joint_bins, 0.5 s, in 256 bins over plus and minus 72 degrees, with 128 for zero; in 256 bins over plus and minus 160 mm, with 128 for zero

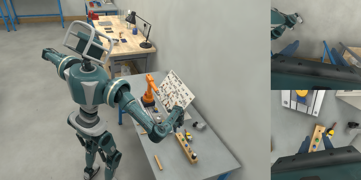R joints -24 68 12 100 60 -73 103, 349 -534 888, 15 -11 -98, 98 -11 17, 41. L joints 70 85 -97 129 72 -71 2, 300 344 930, 0 0 -100, 71 70 0, 110. Torso joints 484. Base. Camera -594 -762 1956, 65 43 -62, 58 -81 5

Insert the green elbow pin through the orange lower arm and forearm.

166 123 99 84 138 122 90 95 128 128 128 128 128 128 128 255 128 128 128 128
